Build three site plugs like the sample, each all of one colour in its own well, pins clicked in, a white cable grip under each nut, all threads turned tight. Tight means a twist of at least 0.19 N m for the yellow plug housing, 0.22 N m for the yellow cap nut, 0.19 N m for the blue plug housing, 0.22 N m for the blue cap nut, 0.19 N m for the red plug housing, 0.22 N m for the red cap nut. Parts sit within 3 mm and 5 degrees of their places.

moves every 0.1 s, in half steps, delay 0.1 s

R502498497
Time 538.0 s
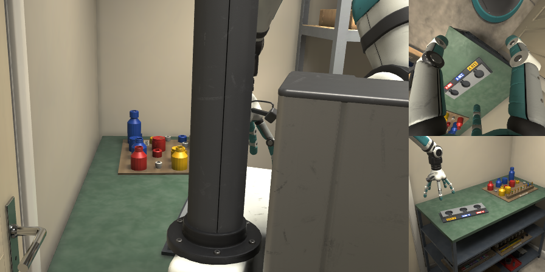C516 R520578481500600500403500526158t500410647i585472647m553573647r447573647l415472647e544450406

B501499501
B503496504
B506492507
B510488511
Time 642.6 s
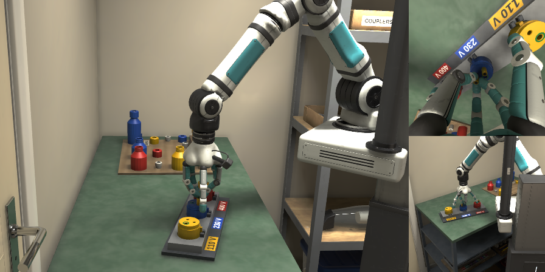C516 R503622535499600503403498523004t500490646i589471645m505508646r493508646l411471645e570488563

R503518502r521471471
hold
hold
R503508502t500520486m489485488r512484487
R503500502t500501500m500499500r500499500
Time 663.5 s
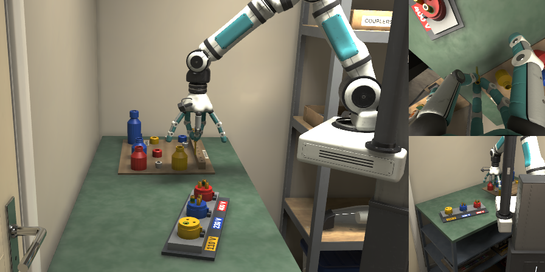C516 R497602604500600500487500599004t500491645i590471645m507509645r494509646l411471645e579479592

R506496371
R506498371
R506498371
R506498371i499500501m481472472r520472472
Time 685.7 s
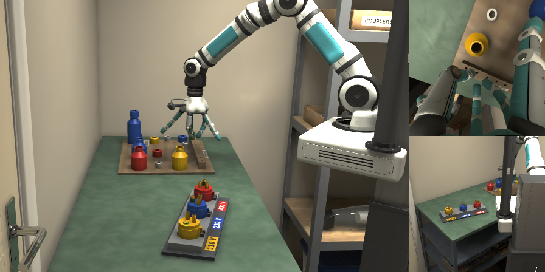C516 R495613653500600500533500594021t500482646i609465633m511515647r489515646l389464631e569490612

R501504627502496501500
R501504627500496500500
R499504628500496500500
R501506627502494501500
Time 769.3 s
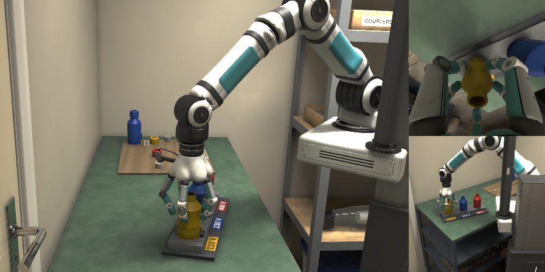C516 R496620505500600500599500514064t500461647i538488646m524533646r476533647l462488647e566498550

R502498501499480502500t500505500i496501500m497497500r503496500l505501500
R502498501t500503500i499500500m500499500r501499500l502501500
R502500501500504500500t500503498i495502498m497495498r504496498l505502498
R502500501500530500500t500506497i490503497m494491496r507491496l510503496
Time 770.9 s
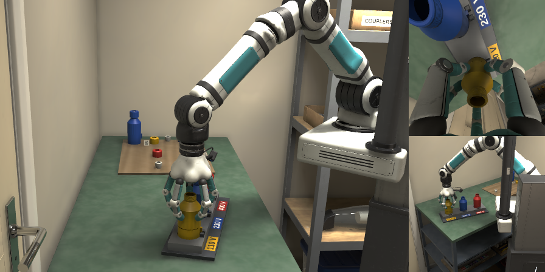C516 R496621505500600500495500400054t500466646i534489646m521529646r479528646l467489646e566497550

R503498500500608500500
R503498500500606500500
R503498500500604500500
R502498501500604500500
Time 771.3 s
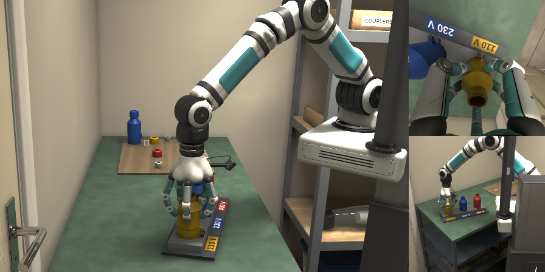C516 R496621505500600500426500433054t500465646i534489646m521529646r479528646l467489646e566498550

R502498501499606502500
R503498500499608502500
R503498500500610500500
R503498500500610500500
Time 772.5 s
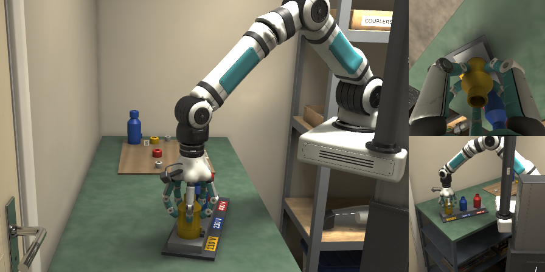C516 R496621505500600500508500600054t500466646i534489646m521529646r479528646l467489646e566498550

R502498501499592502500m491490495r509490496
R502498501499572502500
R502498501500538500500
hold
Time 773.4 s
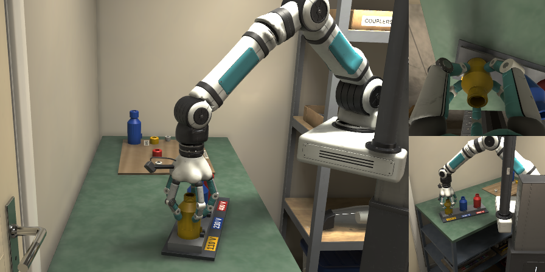C516 R496621505500600500571500570055t500465646i534489646m521529646r479529647l467489646e565498550

R502498501i501500500r500501500
R502498501500494500500t500499499m501500499r500501499l500500499
R502498501500472500500t500498500i502499500m502501500r499502500l498499500
R502498501500446500500t500496500i504498500m503503500r498503499l496498500
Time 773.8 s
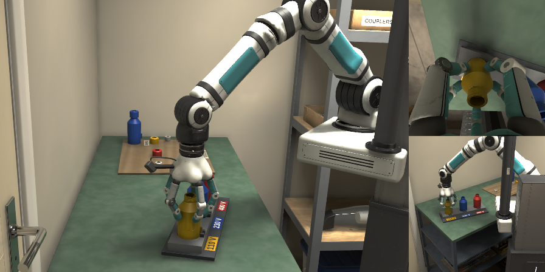C516 R496621505500600500570500571058t500464646i535489646m522531647r477530647l465489646e566498550

R502498501500420500500i503499500
R504498501500404500500t500497500i502499500r499502500l497499500
R504498501500396500500
R504498501500394500500i501499500
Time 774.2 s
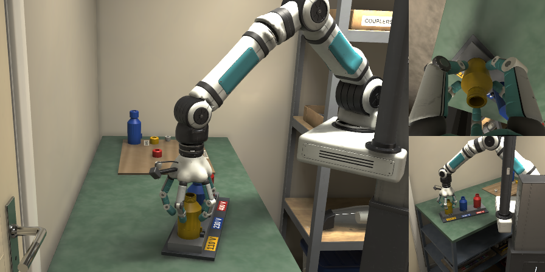C516 R496621505500600500524500597065t500460646i538488646m524533647r476533646l462487646e565498550

R502498501500394500500
R502498501500396500500t500500501i498500500m499498500r501499500l501500500
R502498501500408500500t500504501i495502500m497496500r503496500l505502500
R503498502500426500500t500508500i492503500m495493500r503496500l508503500
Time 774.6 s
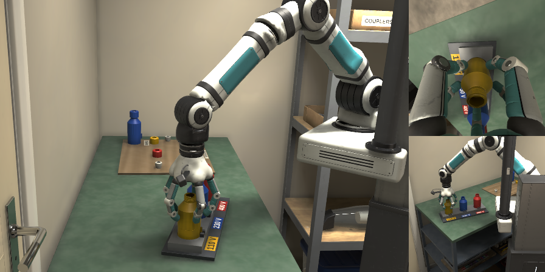C516 R496621505500600500449500586066t500459646i539487646m524533647r476533647l461487646e566498550

R502498501500458500500t500505500i496502500m497496500r503496500l504502500
Rt500505500i495501500m497496500r503496500l501500500
R502498501t500502499i498500499m499498499r501499499l502501499
R502498501500504500500t500505498i494502498m496494498r504495498l508503498
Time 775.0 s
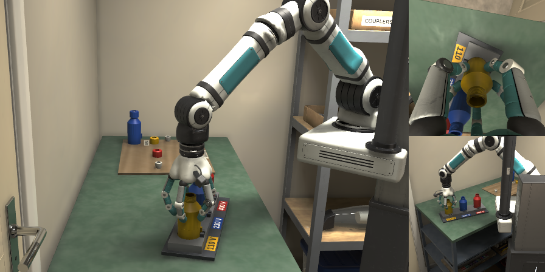C516 R496621505500600500423500564056t500464647i534489647m521529647r478530647l465488647e566498550

R502498501500520500500t500508497i489503496m493490496r507491496l512505496
R502498501499542502500t500510496i487504495m492488495r508489495l514505495
R502498501499562502500t500509497m492489495
R502498501500572500500
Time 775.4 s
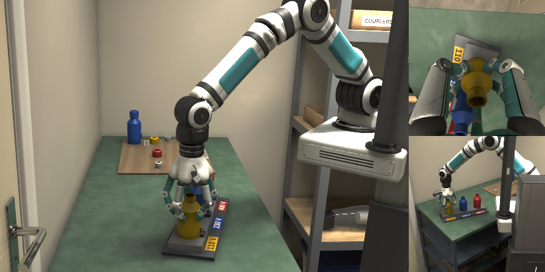C516 R496621505500600500434500575054t500465646i533489646m521528647r479529646l466489646e566498550

R503498500500568500500
R503498500500560500500r506490496l513504496
R502496501500558500500
R502496501500560500500
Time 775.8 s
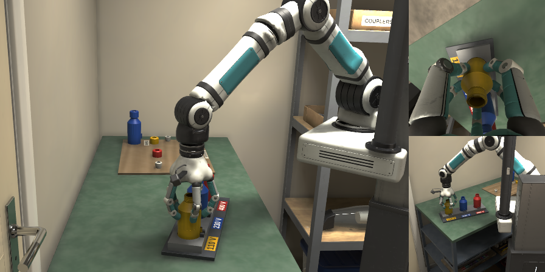C516 R496621505500600500476500597054t500466646i533489646m521528647r480529646l466490646e566498550

R502498501499564502500i489506496m491490495r505489496l513502495
R502498501499564502500
R502496501500564500500
R501498498500562500500i489508495m489492495r503487496l513500496
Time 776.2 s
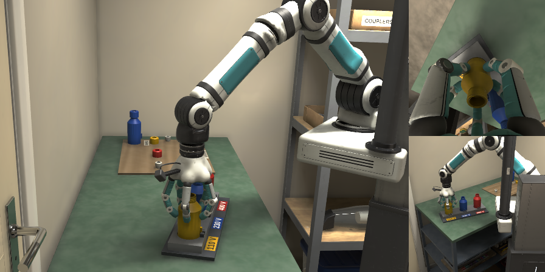C516 R496621505500600500521500598054t500466646i532488646m522527647r481530646l466491646e566498550

R501498498500540500500i491511496m485494496r501486496l515495496
R503496500500518500500i492513496m483497496r499484496l516491496
Ri493513496m481498495r497482495
hold
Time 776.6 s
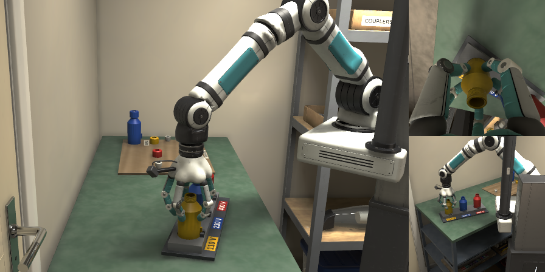C516 R496621505500600500546500589054t500467646i531488646m526524646r484533646l465493647e565498550

Rt500506498i495508498m490495497r502489497l511500497
R503496500500498500500t500502499i498502499m498497499r500496499l504499499
R503496500500494500500t500500499i500499500m503498500r501501500l500501500
Rt500499500i500499500r500501500l499500500
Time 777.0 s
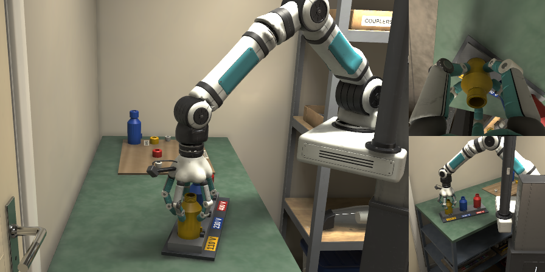C516 R496621505500600500545500589055t500466646i532489646m524526647r483533646l465492647e565498550

R503496500499500502500m502499500r500501500l499500500
Rt500499500i501500500r499501500
R503498502500500500500t500497500i503500500m502501500r498502500l497499500
Rt500495500i506499500m503506500r495503500l496497500
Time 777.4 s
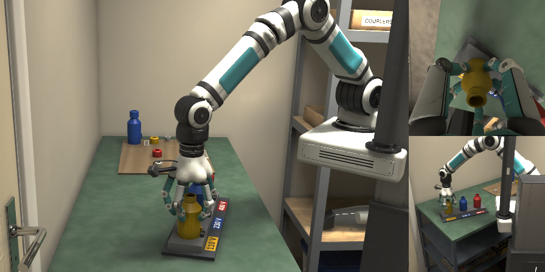C516 R496621505500600500544500590058t500464647i533487647m526526647r483534646l463492647e566498550

Rt500495500m500507499r495501500
Ri504500500m498506500r496499500l499497500
Rr497498500
R503494500m498501500r498498500l501498499
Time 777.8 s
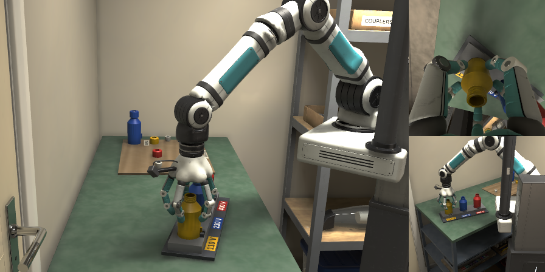C516 R496621505500600500544500590067t500459647i539487647m527532646r478536646l460489647e566498550

R503480500
R502462501
R502442501
R501428506
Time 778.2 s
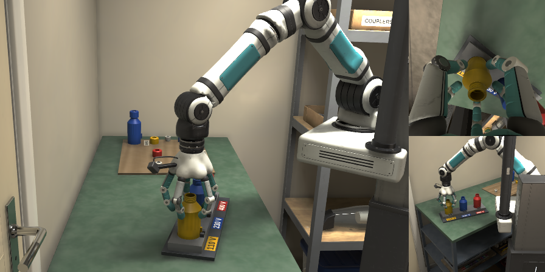C516 R496617505500600500544500590068t500458646i539487647m525534647r476534647l461487646e567496551

R496428528
R489436557t500501500i498501500m499499500r501499500l501500500
R477460591t500505500i495502500m497496500r503496500l504502500
R471484616t500508500i492503500m495494500r505493500l507503500
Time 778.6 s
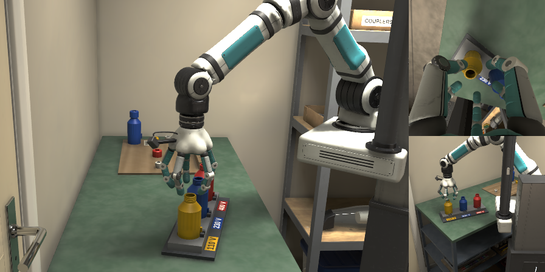C516 R495603511500600500544500590067t500459646i539487647m525533646r476534647l461487646e571489556

R469504628500502500500t500510500i490503500m494492500r506491500l510503500
R469514628t500511500i489503500m493491500r507491500l511503500
R471520626t500501499i498501499m499498499r501498499l501500499
R471524626t500505498i493502497m496494497r504494497l506502497
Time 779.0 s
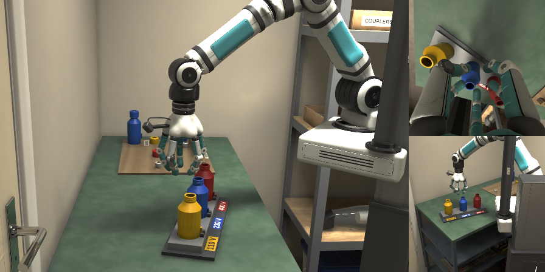C516 R488603536500600499544501590046t500470647i529491647m519526647r482525647l470490646e570486567

R471524626t500502500i497501500m499498500r501498500l502501500
R471522626502502501500m498498501
R471522626t500502502i499500502m499499502r501499502l501500502
R471524626t500500501i501500500m500500501r500500501
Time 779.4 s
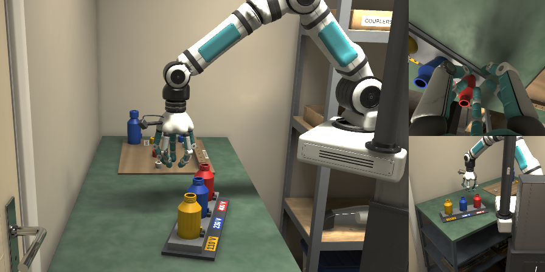C516 R482608563500600499545501589039t500473646i525492646m516522646r484522646l474491646e566488577

R469524625t500503499i494502498m497496498r503496498l505501498
R469524625502502501500t500501500i499500500m499499500r501498500l501501500
R472522625t500502499i498500499m498498499r502498499l502501499
R472522625t500505498i496501498m497496498r503495498l505502498
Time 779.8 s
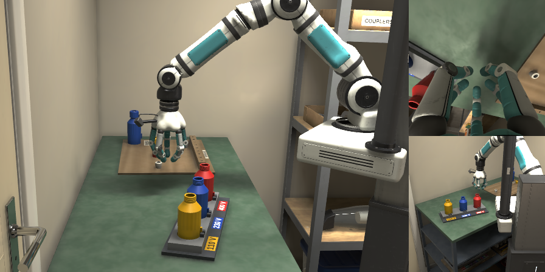C516 R475614590500600499546500589033t500475646i522493646m515520646r486520646l476492646e559493588

R472524625t500500501i501500500m500500501r500501500l500500501
R472528625t500499501m501501501
R473532620502502501500
R474536612t500499500r499501501
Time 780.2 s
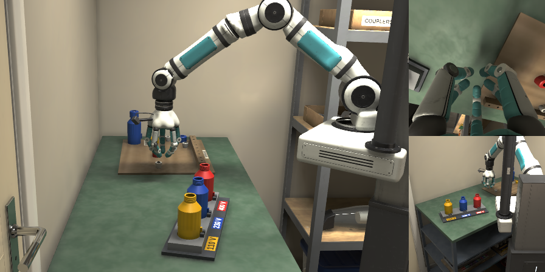C516 R469619617500600500546500589031t500476647i522493646m514519646r486519646l477493646e553501600

R479540590i501500501
R484542566
R493534538
R499524517
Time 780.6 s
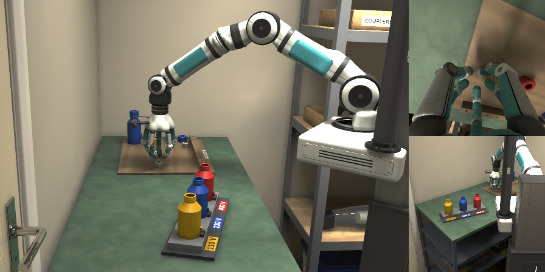C516 R464628637500600500547500588034t500475647i524492647m515520647r485520647l476492647e548513610

R502510504
R502502501500500500500
hold
hold
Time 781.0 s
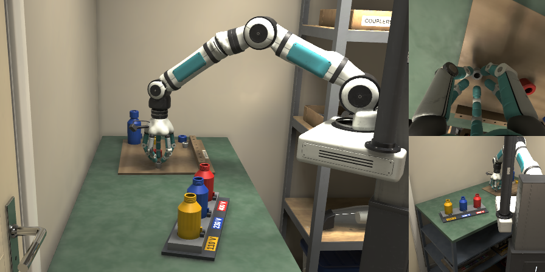C516 R464632639500600500547500588034t500475647i524492647m515520647r485520647l476492647e547516611

hold
R502510497
R502522497t500502500i498500500m499499500r501498500l502501500
R501526498t500505500i495501500m497496500r503496500l505502500
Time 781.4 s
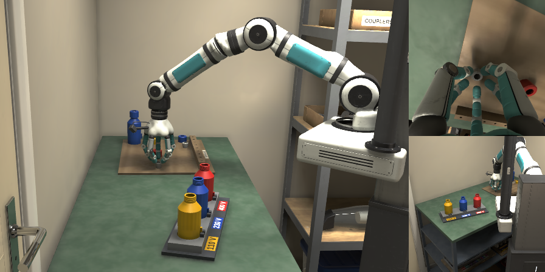C516 R464634639500600500547500588034t500475647i524492647m515520647r485520647l476492647e546516611

R502518501t500505500r503496500l505502500
R503508500t500505500i495502500m497496500r503496500l506502500
Rt500505500i495502500m497496500r503496500l506502500
R503498500t500501499m499499499r501499499l503501499
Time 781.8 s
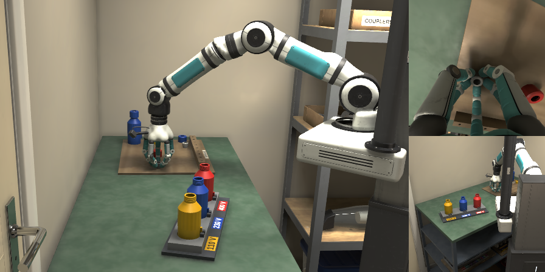C516 R464637639500600500547500588024t500481647i519494647m512516647r488516647l481494647e545519612

Rt500506497i491503495m494492495r506492495l509503495
Rt500512493i483505489m489485489r511485489l517505489
Rt500516491i478507485m486481486r514481486l522507485
hold
